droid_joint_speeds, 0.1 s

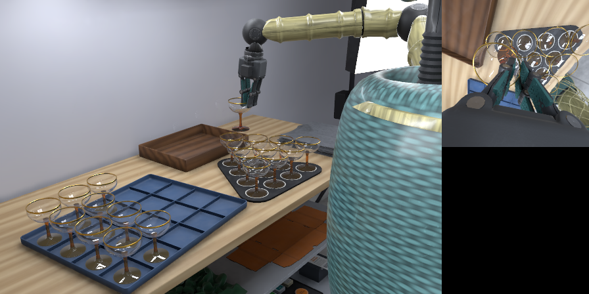R joints 130 55 54 99 -72 -80 -62, 765 -371 257, 12 2 -99, -98 -15 -12, 11. Torso joints 566. Camera -215 770 631, 66 -67 -34, -72 -69 -3

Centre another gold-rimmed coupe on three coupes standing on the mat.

[0.00, 0.02, -0.02, 0.02, -0.01, 0.03, 0.00, 1.00, 0.000]
